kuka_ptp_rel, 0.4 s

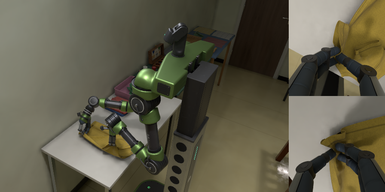R joints -24 28 64 46 -68 113, 593 118 42, 0 19 -98, -13 -97 -19, 0, tips 0 -9 145, 12 5 146, -12 6 146. L joints -8 -23 139 26 -92 130, 321 153 114, 0 11 -99, 44 -89 -10, 0, tips 0 6 145, 12 -3 147, -12 -4 147. Torso joints 629. Base. Camera -407 1178 1328, 38 -74 -55, -86 -50 8

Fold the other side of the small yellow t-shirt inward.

R: PTP_REL {A1 1.88, A2 -1.04, A3 0.52, A4 4.89, A5 -0.54, A6 -3.44}
L: PTP_REL {A1 -11.99, A2 2.40, A3 -1.46, A4 -6.84, A5 2.54, A6 9.88}
